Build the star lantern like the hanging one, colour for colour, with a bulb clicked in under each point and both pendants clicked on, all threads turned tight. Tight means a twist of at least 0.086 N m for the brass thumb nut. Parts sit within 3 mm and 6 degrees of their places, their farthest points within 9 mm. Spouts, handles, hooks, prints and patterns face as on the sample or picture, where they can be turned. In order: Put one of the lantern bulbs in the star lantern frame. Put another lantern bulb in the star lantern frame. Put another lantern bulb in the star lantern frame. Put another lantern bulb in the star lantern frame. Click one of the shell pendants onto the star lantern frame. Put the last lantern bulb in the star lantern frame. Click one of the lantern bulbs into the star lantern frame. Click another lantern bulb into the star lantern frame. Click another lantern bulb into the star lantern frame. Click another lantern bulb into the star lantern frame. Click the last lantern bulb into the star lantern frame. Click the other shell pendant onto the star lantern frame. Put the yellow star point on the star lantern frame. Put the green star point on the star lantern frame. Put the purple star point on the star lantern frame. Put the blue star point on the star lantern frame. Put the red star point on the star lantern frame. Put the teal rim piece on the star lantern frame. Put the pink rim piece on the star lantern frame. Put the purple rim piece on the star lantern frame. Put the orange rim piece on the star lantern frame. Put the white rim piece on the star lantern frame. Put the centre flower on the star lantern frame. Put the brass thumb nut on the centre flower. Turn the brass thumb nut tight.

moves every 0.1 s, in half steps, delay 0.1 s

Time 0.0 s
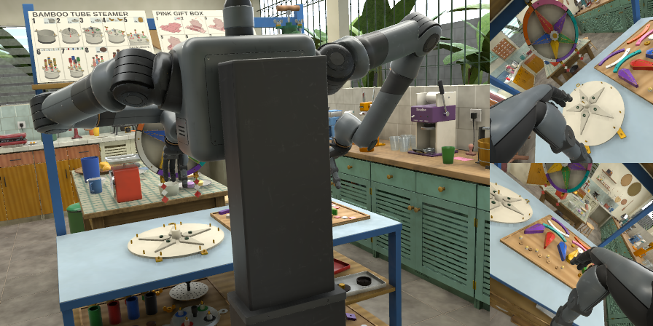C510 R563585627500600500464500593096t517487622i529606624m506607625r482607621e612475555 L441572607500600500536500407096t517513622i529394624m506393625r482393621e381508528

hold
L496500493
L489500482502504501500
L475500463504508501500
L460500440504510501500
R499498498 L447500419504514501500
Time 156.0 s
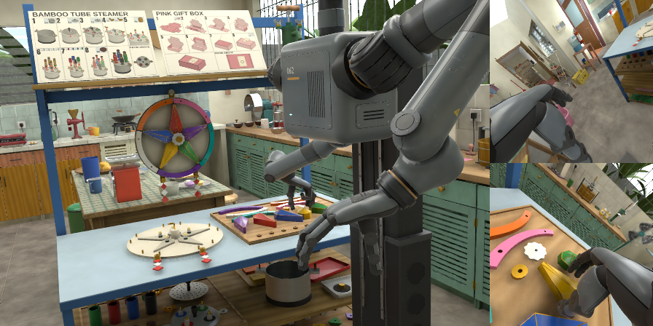C510 R546624695500600500592500538056t516510624i527582625m506583625r487540567e573541619 L533572428480598502598520491096t517513622i529394623m506393625r482393621e609456437

R508512500499500502500
R506518500
R504522499
R502520501
R500514500
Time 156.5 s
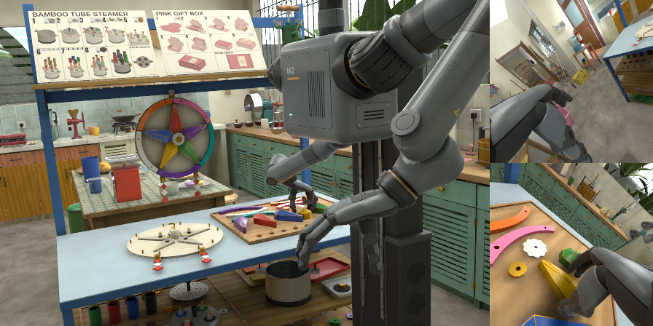C510 R547628695499600500592501538056t516510624i527582625m506583625r487540567e573542618 L533571428480598502598520491096t517513622i529394623m506393625r482393621e609456437

R498508499
hold
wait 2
Rt500505500i500495500m500495500
hold
Ri500495500m500495500
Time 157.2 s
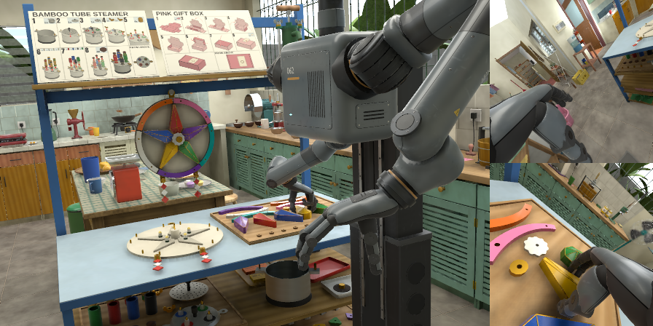C510 R547629695499600500592501538054t516511624i527581625m506582625r487540567e572543619 L533572428480598502598520491096t517513622i529394623m506393625r482393621e609456437

Rt500504500i499494500m500495500
Rt500504500i499494500m500495500
Rt500499500i499494500m500500499
Rt501504499i500498499m500498499
Rt501512499i500496499m500496499r500500497
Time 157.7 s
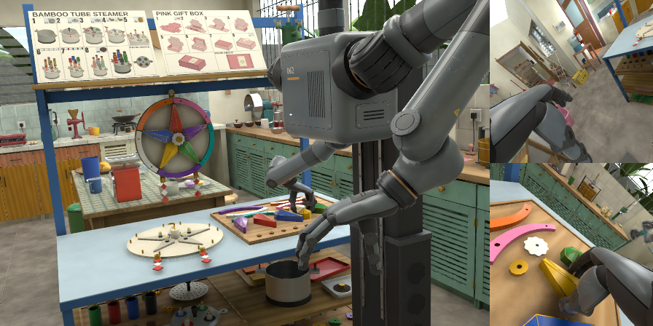C510 R547629695499600500592501538044t516514624i526574625m506576625r487540567e572543619 L533571428480598502598520491096t517513622i529394623m506393625r482393621e609456437

Rt502519497i500494498m500492498
Rt501518497i499492499m500491498r500500497
Rt501519496i499490498m500489497r500500497
Rr500500497
Rr500500497
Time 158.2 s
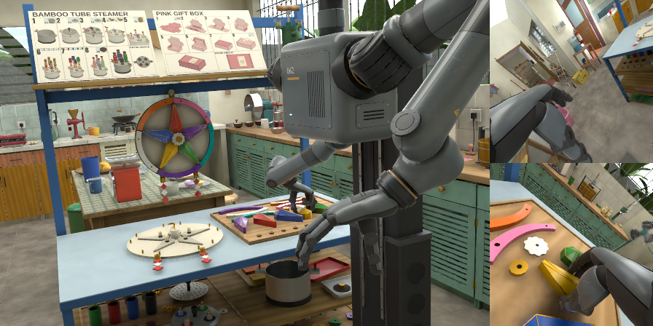C510 R547629695499600500592501538040t517518623i526573625m506576624r487540563e572543619 L533571428480598502598520491096t517513622i529394623m506393625r482393621e609456437

R500498500r500500497
hold
Rr500501497
R500492500
R500480500
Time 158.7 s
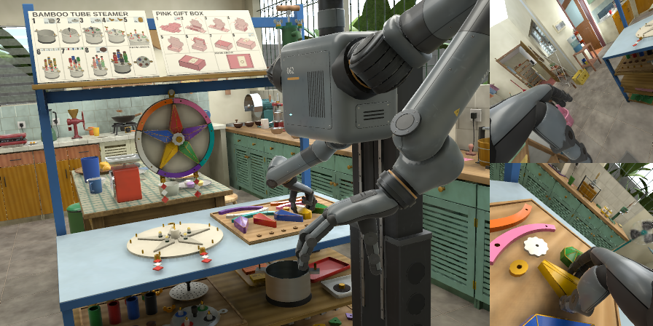C510 R547629695499600500592501538040t516518623i526572625m506576624r487541559e572542619 L533571428480598502598520491096t517513622i529394623m506393625r482393621e609456437

R500458500500498500500r500501499e521482500
R498434499e530474498
R493424496500496500500e530472497
R480430490500490500500
R463450483500480500500
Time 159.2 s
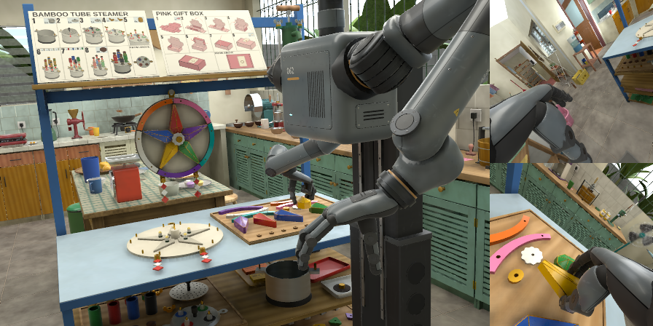C510 R546616695499600500592501540040t516518623i526572625m506576624r487542557e577538618 L533571428480598502598520491096t517513622i529394623m506393625r482393621e609456437

R447476476498470499500
R438494471498464499500
R434500468500462500500
R434502468500462500500e503492505
R434500468500464500500e501492511
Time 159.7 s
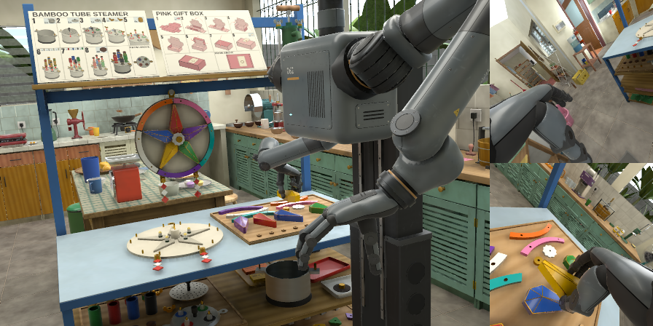C510 R532609688499600500577501564040t516518623i526572625m506576624r487542557e580535617 L532571428480598502598520491096t517513622i529394623m506393625r482393621e609456437

R434500468500464500500e499494510
R433502467499462502500e497496510
R433500467499462502500e494496513
R432500469500462500500
R432500469500462500500e488508507
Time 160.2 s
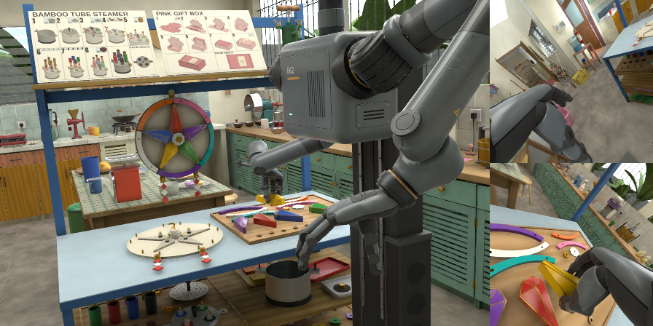C510 R514609679499600500550500587040t516518623i526572625m506576624r487542557e580534620 L533572428480598502598520491096t517513622i529394623m506393625r482393621e609456437

R434502468498462501500e487520494
R434500468498462501500
R434500468500464500500
R434500468502464501500
R434500468500462500500
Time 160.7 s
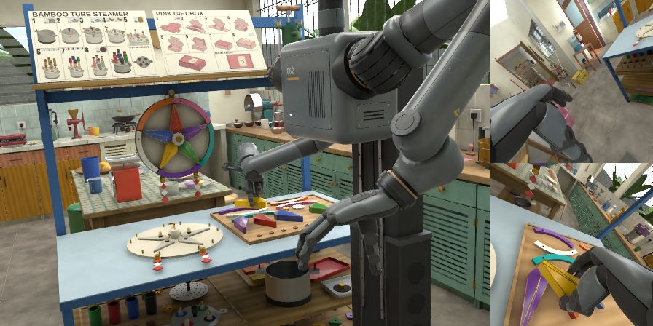C510 R496609671500600499517501599040t516518623i526572625m506576624r487542557e576537622 L533572427480598502598520491096t517513622i529394623m506393625r482393621e609456437

R432500469499462502500e479496529
R432500469499462502500
R434500468500462500500
R434500468498464499500
R433500467498464501500e469498528
